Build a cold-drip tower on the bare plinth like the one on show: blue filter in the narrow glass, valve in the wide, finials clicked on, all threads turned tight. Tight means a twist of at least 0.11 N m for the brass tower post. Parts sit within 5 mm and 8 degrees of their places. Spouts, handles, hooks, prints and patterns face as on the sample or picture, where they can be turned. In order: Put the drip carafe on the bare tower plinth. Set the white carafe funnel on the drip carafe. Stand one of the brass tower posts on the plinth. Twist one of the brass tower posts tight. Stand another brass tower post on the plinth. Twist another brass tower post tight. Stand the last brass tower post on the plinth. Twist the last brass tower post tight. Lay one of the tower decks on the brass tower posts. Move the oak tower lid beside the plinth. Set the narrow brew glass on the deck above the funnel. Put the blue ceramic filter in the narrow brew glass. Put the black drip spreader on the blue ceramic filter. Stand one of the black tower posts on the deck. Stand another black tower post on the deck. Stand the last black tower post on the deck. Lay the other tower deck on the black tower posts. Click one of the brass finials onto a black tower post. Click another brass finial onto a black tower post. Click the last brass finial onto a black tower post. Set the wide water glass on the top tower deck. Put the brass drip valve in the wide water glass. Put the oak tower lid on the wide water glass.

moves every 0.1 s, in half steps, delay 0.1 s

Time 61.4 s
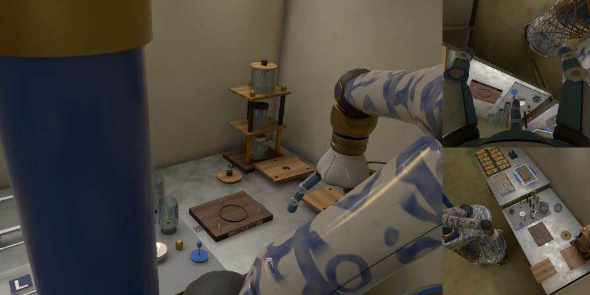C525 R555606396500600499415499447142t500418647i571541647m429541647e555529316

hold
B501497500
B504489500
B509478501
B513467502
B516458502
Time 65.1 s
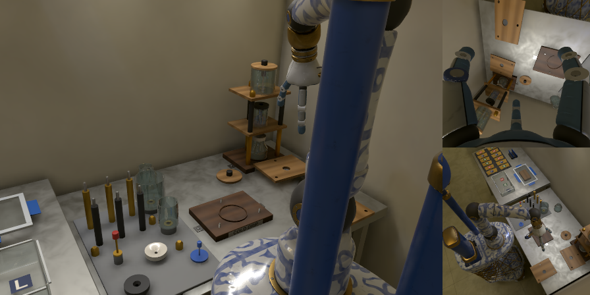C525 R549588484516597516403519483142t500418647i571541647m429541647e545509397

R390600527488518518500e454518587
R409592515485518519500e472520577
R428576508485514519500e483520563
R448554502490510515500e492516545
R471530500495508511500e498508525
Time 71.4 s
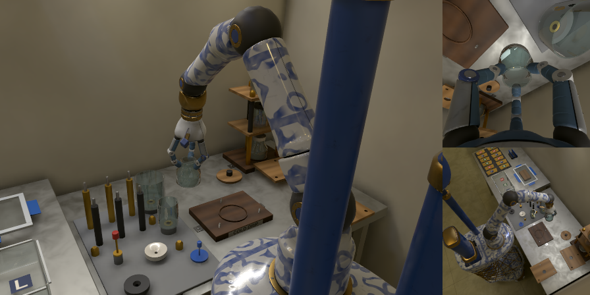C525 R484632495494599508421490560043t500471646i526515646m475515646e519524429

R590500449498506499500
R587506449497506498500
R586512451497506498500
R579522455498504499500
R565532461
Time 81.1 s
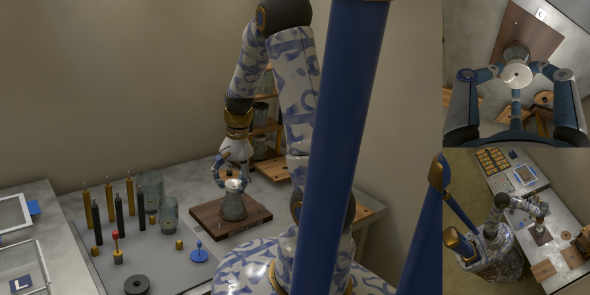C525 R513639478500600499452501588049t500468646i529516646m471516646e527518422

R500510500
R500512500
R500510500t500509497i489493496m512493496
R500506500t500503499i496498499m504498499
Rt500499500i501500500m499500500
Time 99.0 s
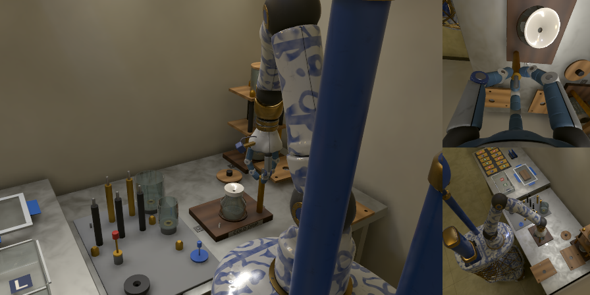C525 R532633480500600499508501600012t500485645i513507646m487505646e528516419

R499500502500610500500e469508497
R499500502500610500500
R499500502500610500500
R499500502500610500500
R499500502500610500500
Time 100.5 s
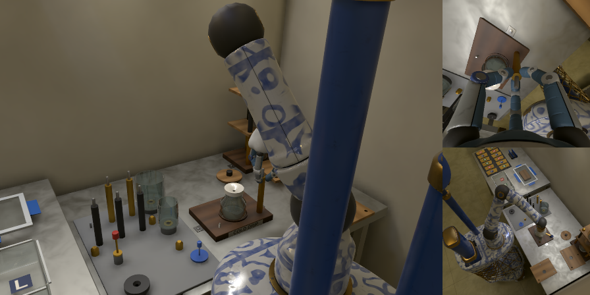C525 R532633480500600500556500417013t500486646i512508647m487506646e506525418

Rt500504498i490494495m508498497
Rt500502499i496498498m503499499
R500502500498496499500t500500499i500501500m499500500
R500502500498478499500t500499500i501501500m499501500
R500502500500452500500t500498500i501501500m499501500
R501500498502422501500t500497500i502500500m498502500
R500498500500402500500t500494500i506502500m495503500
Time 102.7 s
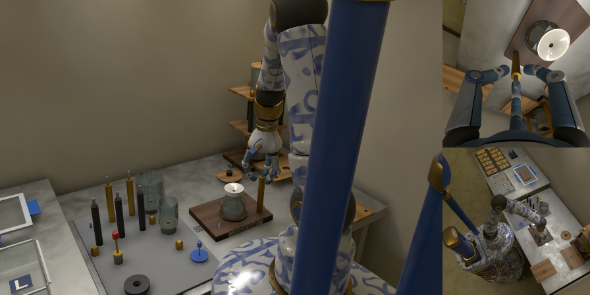C525 R532633480500600500428500570029t500478646i520512647m481511647e533515419

R500500500498390499500
R500500500499390497500
R500500500501392498500t500502500i497498499m502499500
R500500500500390500500t500508500i495497499m504498500
R500500500500390500500t500504500i495497500m504498500
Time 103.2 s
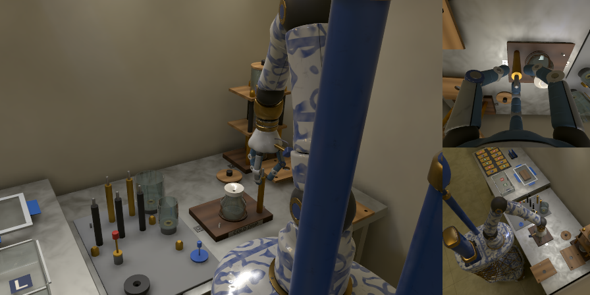C525 R532633480500600500403500474027t500479646i519511647m481510647e538515420

R500500500501390498500t500505500i496497500m504498500
R500498500501394498500t500504500i496498500m504498500
R502498501498414499500i499499500m504498500
R502500501498442499500t500501499i497498498m503499498
R500500500500490500500t500505497i491493495m508495495
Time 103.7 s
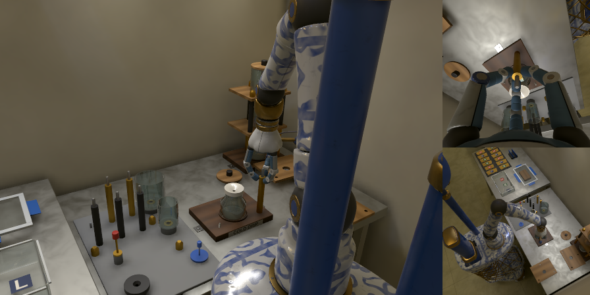C525 R532633480500600499462500408016t500486647i515509647m486508647e541515421

R500500500502536501500t500509494i485491491m514493491
R500500500500574500500t500507497i488493494m511495495
R500498500500600500500t500506497m510495495
R500498500500608500500t500507497i487494493m511494494
R500500500501610503500t500509496i484494492m512493493
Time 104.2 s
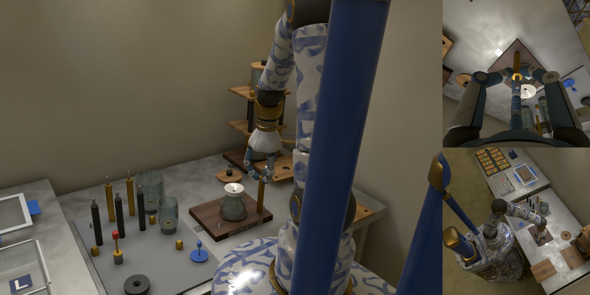C525 R532633480500600500419500441013t500487645i514507646m488507646e539515420

R500500500501610503500t500510495i483493491m514492492e479502496
R498498499500610500500
R497500501500608500500
R499500502499610502500i483494491
R499498502499610502500
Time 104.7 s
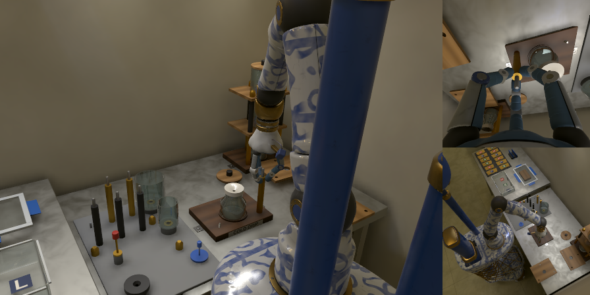C525 R533633480500600500408500539012t500487645i514506646m488507645e534516420

R499500502500610500500
R499500502502610501500
R499500502502610501500
R498500503500610500500
R498500503500608500500i482495491m513493492
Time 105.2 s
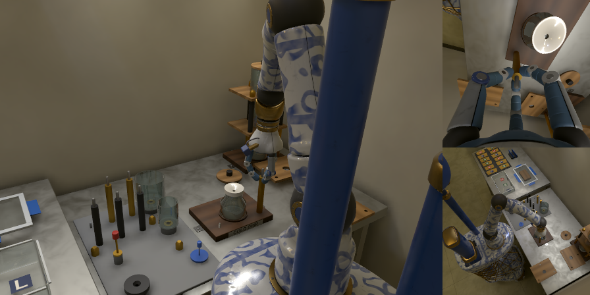C525 R533633480500600500487500599012t500487646i514506646m488506645e529516419

R499500502502610501500
R499500502502610501500e471506498
R501500503499610502500
R501500503500610500500
R502500501500608500500
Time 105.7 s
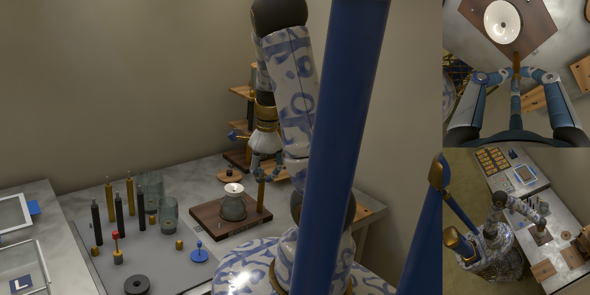C525 R532633480500600500579500561012t500486646i512507646m486506646e522518418

R502502501500610500500
R502502501500610500500i484494492m515494492
R500500500500610500500e457518496
R501502498500610500500
R501502498500604500500
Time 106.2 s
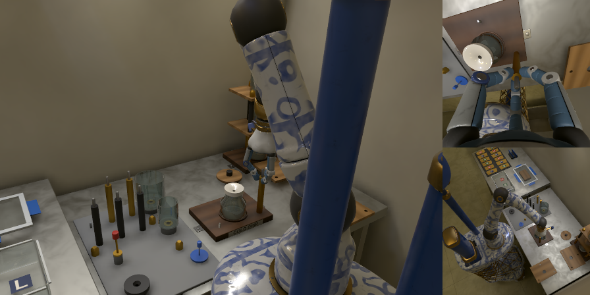C525 R532633480500600500593500463012t500487645i513507646m487506645e512522418

R501502498498586499500
R501502498498562499500
R501502498500534500500
hold
hold
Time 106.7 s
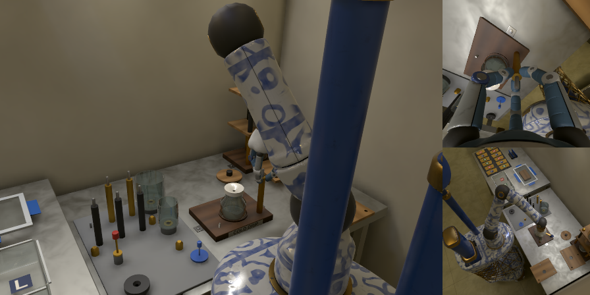C525 R532633480500600500556500417012t500487645i513507646m487506645e506525418

Rt500508496i488496493m512496494
R501502498498496499500t500503499i496498498m504498498
R501502498498476499500t500499500i501500500m499500500
R501502498500452500500t500498500i501501500m499501500
R501502498500422500500t500498500i501501500m499501500
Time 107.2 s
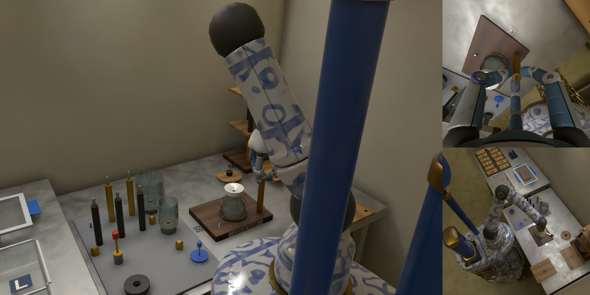C525 R532633480500600500569500428016t500485646i514508646m485506646e508524418

R500500500500400500500t500498500i502501500m498502500
R500498500500392500500t500495500i505502500m496503500
R500498500500390500500t500495500m496503500
R502498501500390500500
R502498501500390500500t500498501m498502501
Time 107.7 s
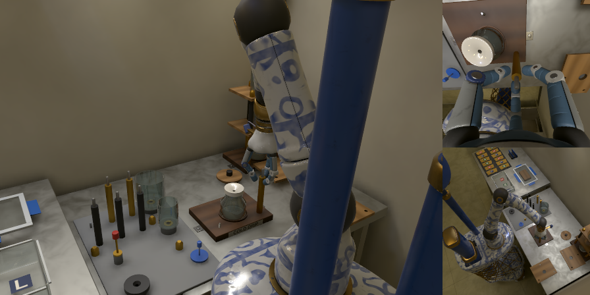C525 R532633480501600500598500519026t500479646i519510646m481510646e519519418

R500498500500392500500
R500500500500390500500
R500500500501392498500t500499500
R500498500500390500500
R500498500500390500500
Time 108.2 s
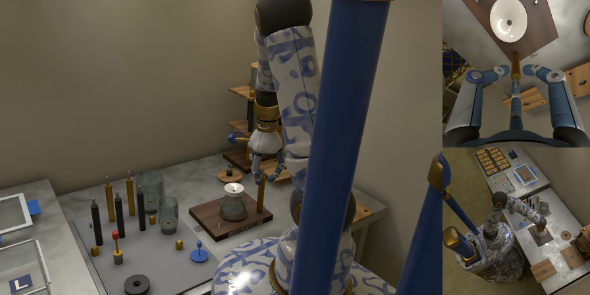C525 R532633480500600500533500594029t500478647i519511646m480511647e528517419

R501500503500392500500
R500500500500392500500
R500500500500392500500
R500500500501390498500e512498500
R500498500501390498500
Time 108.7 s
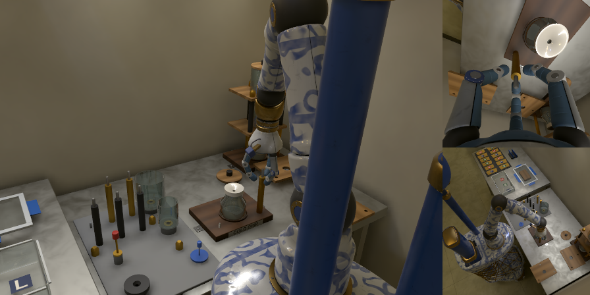C525 R532633480500600501436499577029t500477647i519511646m480511647e533516419

R500498500498392499500
R502500501498392499500
R500500500501392498500
R500500500501390498500t500503500i498499500m503499500
R500500500500390500500t500508500i493496500m507496500
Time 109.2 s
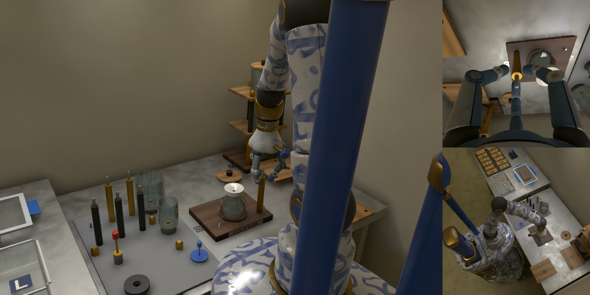C525 R532633480500600500401500484028t500478647i519511646m481511647e537515420

R500500500500390500500t500502499i498499499m503499499
R500498500501390498500t500506497i492496496m508496496
R500498500499394497500t500504500i500501500m503498500
R500500500499414497500t500503501i502501501m502499501
R500500500500442500500t500501502m497502502
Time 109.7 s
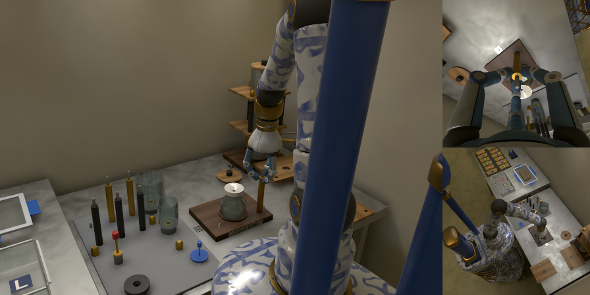C525 R532633480500600500457500410016t500485646i515510646m486507646e541515420

R501500498500490500500t500500499i498498499m503499498
R501500498500536500500t500505497i491495496m509496495
R500500500499576502500t500507497i490494496m511494495
R500500500501600503500t500506498i493496498m508495497
R500500500502608501500t500507497i491496496m508494496
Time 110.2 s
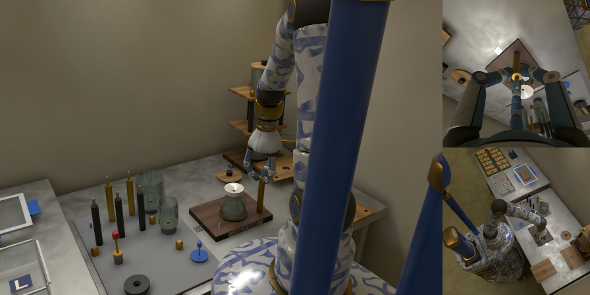C525 R532633480500600500425500433013t500486646i514507646m488508646e540515420

R500500500500610500500t500508497i489495495m510493495
R500500500499610502500t500509496i488495494m511492494e478502498
R500500500499610502500t500510495i486494493m513491492
R500500500500608500500t500511494i485493492m514490491
R500500500500610500500
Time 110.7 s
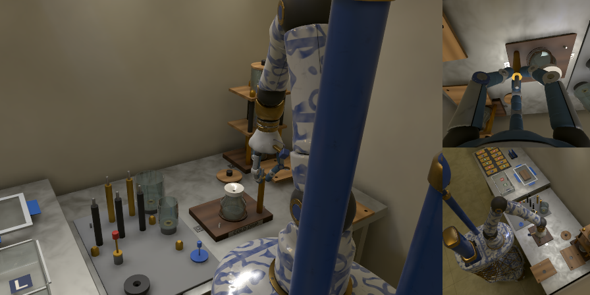C525 R533633480500600500405500530012t500487646i514507646m488507646e535515419

R499500502499610502500
R499500502499610502500
R499500502500608500500
R499500502502608501500
R499500502502610501500
